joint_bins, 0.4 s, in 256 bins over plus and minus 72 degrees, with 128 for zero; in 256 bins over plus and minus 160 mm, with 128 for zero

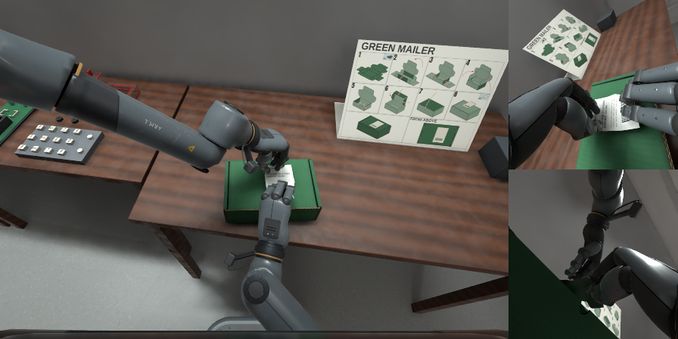R joints -23 11 -52 117 67 60 -96, 437 -61 112, 86 -34 -39, 43 3 90, 0, tips 17 40 123, 24 52 124, 6 53 124, -13 50 120. L joints 99 45 -123 111 31 -15 78, 506 -45 116, -1 -2 -100, -53 85 -1, 10, tips 17 -33 123, 25 -60 125, 6 -60 124, -14 -61 121. Torso joints 674. Base. Head 0 54. Camera 123 0 639, 58 0 -81, 0 -100 0

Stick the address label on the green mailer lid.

128 128 128 128 128 128 128 0 128 128 128 128 128 128 128 128 128 128 128 128 122 122 130 123 126 125 127 28 128 128 128 128 128 128 128 128 128 128 128 128 128 128 128 128 128 128
